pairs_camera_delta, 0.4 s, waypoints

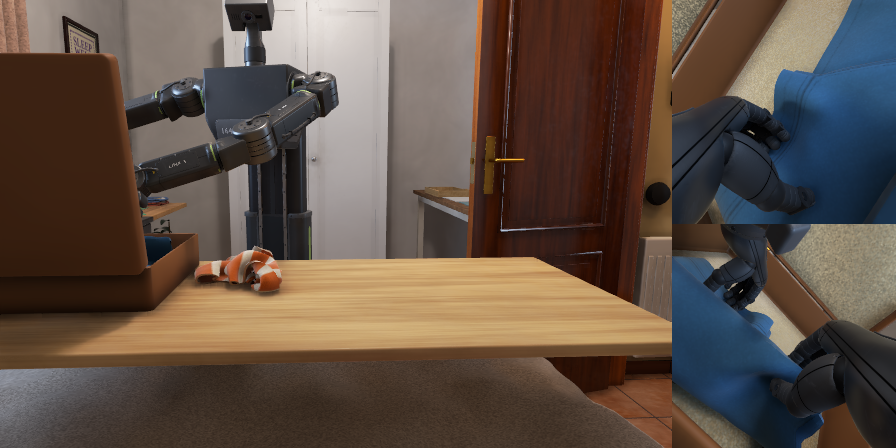R -617 35 1100, 4 100 -2, 20 -3 -98, 2, tips 15 39 101, 14 55 105, 3 52 105, -11 49 103, -24 49 92. L -489 102 1025, 6 94 33, 26 -34 91, 50, tips 13 -8 105, 18 -70 106, 3 -70 105, -10 -71 102, -23 -72 92. Base. Camera 1090, 0 -99 -15

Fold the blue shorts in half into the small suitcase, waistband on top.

R: position x=+0 y=+6 z=-1 rotation rx=-2.2 ry=+1.0 rz=-0.6 grip=-2 thumb thumb_x=+3 thumb_y=+25 thumb_z=-16 index index_x=+3 index_y=-23 index_z=-9 middle middle_x=+0 middle_y=-10 middle_z=-4 ring ring_x=+0 ring_y=-1 ring_z=+0 little little_x=+0 little_y=+1 little_z=+0 | L: position x=+1 y=+4 z=-8 rotation rx=-0.4 ry=+0.1 rz=-0.1 grip=+1 thumb thumb_x=+0 thumb_y=+0 thumb_z=+0 index index_x=+1 index_y=+1 index_z=+0 middle middle_x=+1 middle_y=-1 middle_z=+0 ring ring_x=+0 ring_y=+0 ring_z=+0 little little_x=+0 little_y=+1 little_z=+0 | base forward=+0 left=+0 turn_left=+0.0
